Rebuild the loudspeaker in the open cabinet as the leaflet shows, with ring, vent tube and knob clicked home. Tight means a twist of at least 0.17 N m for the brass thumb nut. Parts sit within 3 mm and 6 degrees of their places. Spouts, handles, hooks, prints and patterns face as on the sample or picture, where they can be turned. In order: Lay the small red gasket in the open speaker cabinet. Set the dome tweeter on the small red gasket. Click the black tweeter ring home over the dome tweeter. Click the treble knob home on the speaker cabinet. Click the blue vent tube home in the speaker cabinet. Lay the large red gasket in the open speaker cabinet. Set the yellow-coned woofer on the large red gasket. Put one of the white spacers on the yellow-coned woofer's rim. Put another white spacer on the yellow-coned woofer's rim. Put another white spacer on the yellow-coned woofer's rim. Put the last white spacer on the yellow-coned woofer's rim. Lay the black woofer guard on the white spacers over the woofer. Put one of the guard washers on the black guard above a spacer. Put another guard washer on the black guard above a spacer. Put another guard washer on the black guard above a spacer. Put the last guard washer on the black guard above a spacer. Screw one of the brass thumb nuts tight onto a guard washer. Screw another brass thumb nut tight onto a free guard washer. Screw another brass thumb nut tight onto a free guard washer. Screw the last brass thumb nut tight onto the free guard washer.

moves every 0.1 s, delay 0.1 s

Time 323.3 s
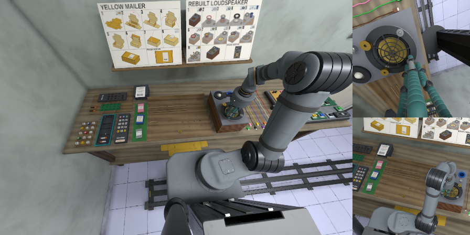C559 R585659350500600499530500405022e582549305

R500501501500555499500
R500501501500556499500
R500501501500555499500
R500501501500555500500
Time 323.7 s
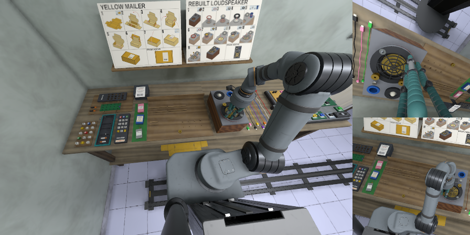C559 R585659350500600500450500413022e582548305

R500501501500556500500
R500501501500556499500e500501499
R500501501500555499500
R500501501500552499500
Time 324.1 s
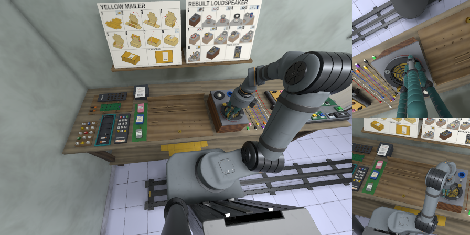C559 R585659350500600500402500478022e582549305

R500501501500533500500
hold
hold
hold
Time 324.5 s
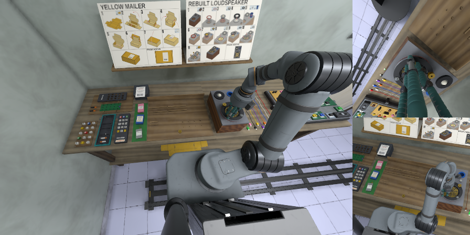C559 R586659350500600500400500507022e582548305

R500501501500477500512
R500501501500453500500
R500501501500444500500
R500500500500444500500
